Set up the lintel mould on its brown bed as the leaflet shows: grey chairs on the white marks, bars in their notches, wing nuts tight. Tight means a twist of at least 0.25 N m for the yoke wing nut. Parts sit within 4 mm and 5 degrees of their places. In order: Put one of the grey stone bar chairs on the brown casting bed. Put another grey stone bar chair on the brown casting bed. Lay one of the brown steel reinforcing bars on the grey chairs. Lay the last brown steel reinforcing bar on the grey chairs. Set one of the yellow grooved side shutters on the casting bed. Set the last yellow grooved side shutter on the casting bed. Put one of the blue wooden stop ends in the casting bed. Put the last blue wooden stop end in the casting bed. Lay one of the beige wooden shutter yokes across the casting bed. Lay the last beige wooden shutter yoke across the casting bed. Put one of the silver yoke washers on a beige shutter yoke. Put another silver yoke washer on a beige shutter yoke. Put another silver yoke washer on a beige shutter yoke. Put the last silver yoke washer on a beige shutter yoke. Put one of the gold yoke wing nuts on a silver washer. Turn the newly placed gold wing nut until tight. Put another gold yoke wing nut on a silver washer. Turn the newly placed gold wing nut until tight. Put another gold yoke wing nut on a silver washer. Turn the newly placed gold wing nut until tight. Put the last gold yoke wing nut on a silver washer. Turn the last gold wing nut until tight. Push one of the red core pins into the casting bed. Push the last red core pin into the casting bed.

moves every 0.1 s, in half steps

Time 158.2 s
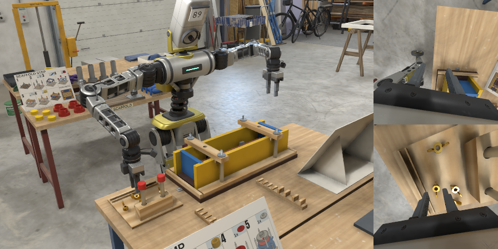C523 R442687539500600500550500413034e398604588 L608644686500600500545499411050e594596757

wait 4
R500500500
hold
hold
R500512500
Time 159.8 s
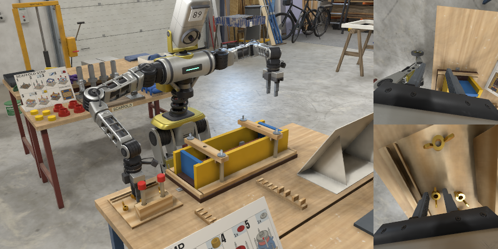C523 R442697538500600501550501413034e401607586 L608645686500600500545500411050e594596757

hold
R500500500500500500466
hold
hold
hold
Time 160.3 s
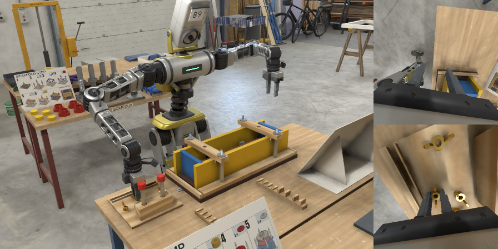C523 R442697538500600501550501413020e401607586 L608645686500600500545500411050e594596757

R500490500
R500474500
R506456506
R518440518500498500500
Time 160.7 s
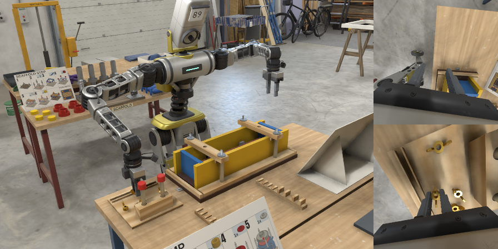C523 R443690539500600500550500413020e399606587 L608645686500600500545500411050e594596757

R537432538500494500500
R557434559500492500500
R571440573502490500500
R575442577502490500500
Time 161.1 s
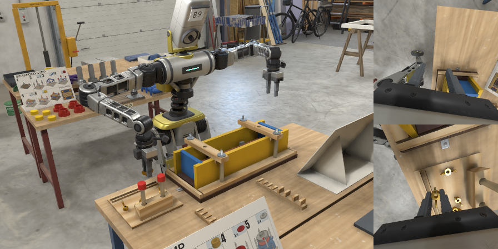C523 R456676552500600500555500417020e397603589 L608645686500600500545500411050e594596757

R577442579502490500500
R577440579502490500500e524494476
R579442581502490500500
R579446581502490500500
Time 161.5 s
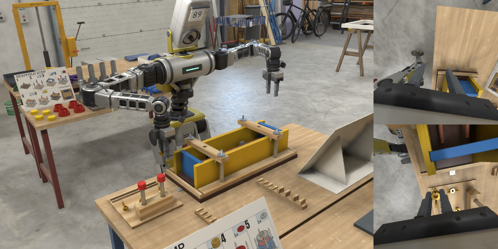C523 R473663569500600500561501421020e401602585 L608645686500600500545500411050e594596757

R579450583502490500500
R581452583500488500500
R579458581500488500500
R575468577502490500500
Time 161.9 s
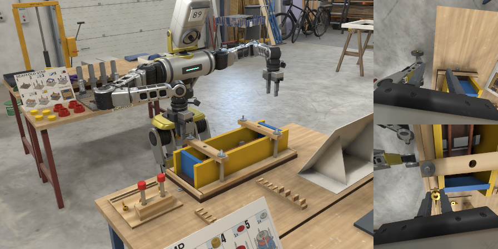C523 R490654587499600500568501426020e417602575 L608645686500600500545500411050e594596757

R563480563502492498500e586494469
R545494545500494498500
R526502528
R510504512502498500500
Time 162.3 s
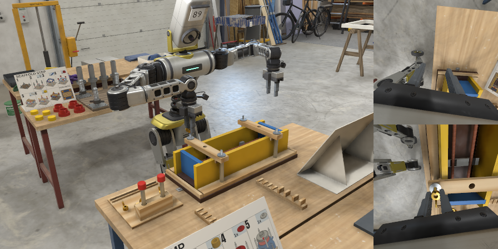C523 R498652596500600500570500429020e431602570 L608645686500600500545500411050e594596757

hold
hold
hold
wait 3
R500504502500500498500
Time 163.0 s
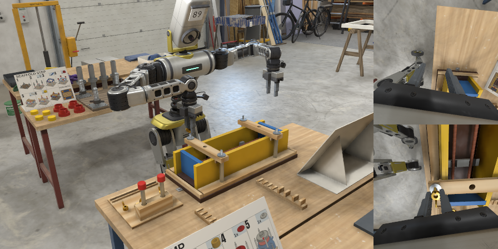C523 R498653595500600501571501429020e431602570 L608645686500600500545500411050e594596757

R500508502
R498510502500500498500
R498510502
hold
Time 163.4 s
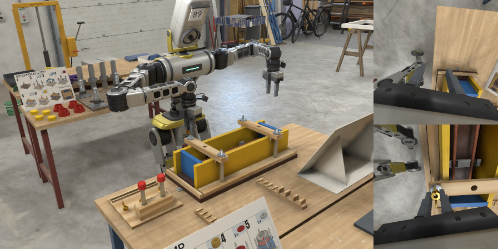C523 R498654596501600501571500429020e430603570 L608645686500600500545500411050e594596757

R502502500
hold
hold
R500508500
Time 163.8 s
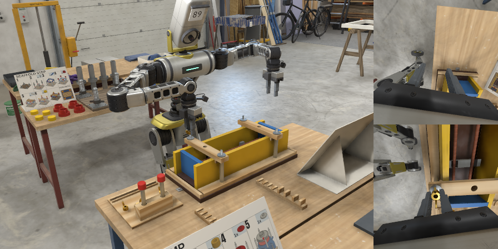C523 R498655596501600501571500429020e430603570 L608645686500600500545500411050e594596757

R500514500
R500516500
R500512500500508500500
R500506500500548500500
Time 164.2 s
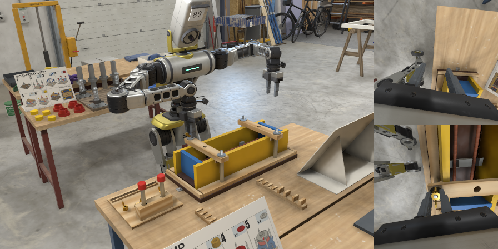C523 R498658596501600501566500425020e430605570 L608645686500600500545500411050e594596757

R500502500502592500500
R502502500502612500500
R500502500502608500500e504498502
R500502500502570500500
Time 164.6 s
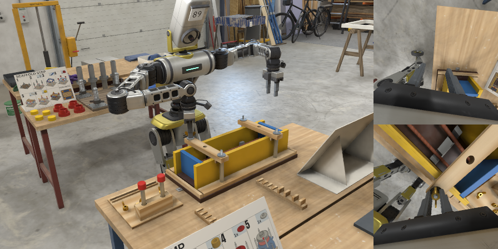C523 R498658596502600501503501400020e430606570 L608644686500600500545499411050e594596757

hold
hold
hold
R500502502500500500533
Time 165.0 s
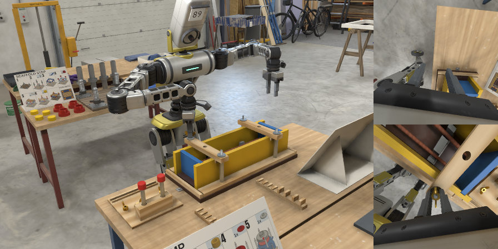C523 R498658596502600501491501400020e429605570 L608645686500600500545500411050e594596757

hold
hold
hold
R510490494
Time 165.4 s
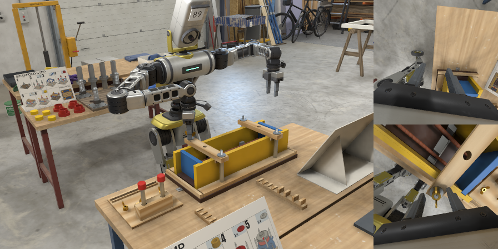C523 R498658596502600501491501400053e430605570 L608645686500600500545500411050e594596757

R524474484
R534472472500496500500
R535486460500494500500
R519498452500490500500
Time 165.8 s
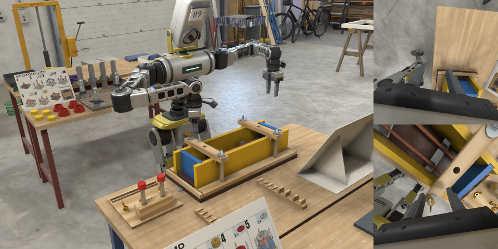C523 R505654589502600501494501400053e434604569 L608645686500600500545500411050e594596757

R493502450500490500500
R463502462500490500500
R440502479500490500500
R436502505498490500500
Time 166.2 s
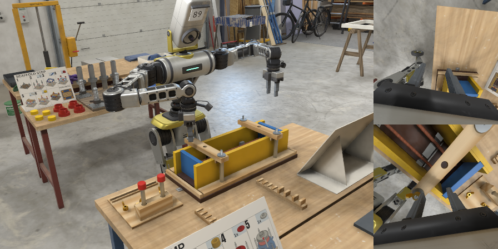C523 R496654583502600501502501400053e426604571 L608645686500600500545500411050e594596757

R446500529498490500500
R475500544500488500500
R507500550500488502500
R537500546500488502500
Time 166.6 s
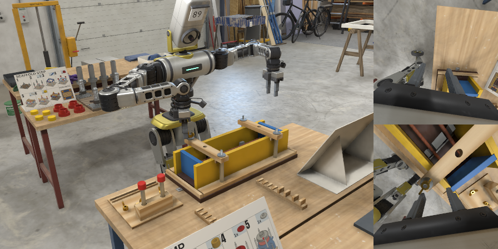C523 R492654590502600501509500400052e422603573 L608644686500600500545500411050e594596757

R562500529502490500500e582500477
R570500505502490500500
R562498479500490500500
R533500462500490500500
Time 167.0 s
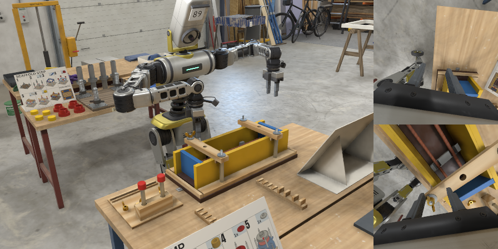C523 R505654592501600501517501401053e436604569 L608645686500600500545500411050e594596757

R503500450500490498500
R473502452500490498500
R448502465498490500500
R438502489498490500500
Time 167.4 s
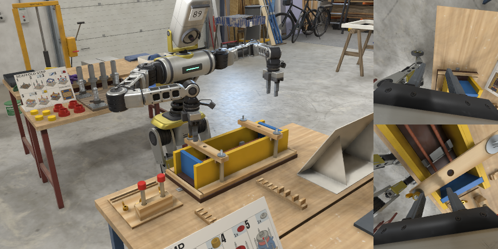C523 R500654583501600501525501403053e429604570 L608645686500600500545500411050e594596757

R442502515498490500500
R466500536500490500500
R495500550500488500500
R525500552500488500500
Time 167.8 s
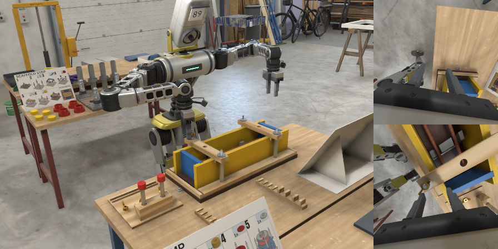C523 R495654590502600500533500406052e423603572 L608645686500600500545500411050e594596757

R555500545502488502500
R568500523502490502500
R566498495502490500500e566498487
R544498469502490498500e526494494
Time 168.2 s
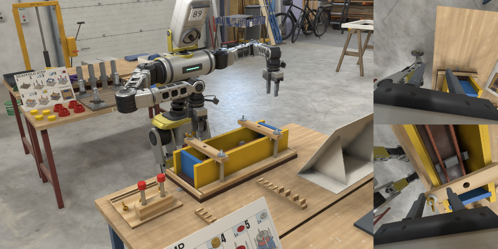C523 R507654593500600501541501409053e438604568 L608645686500600500545500411050e594596757

R515500452500490496500
R485502448500490498500
R457502455500490498500
R442502475498490500500
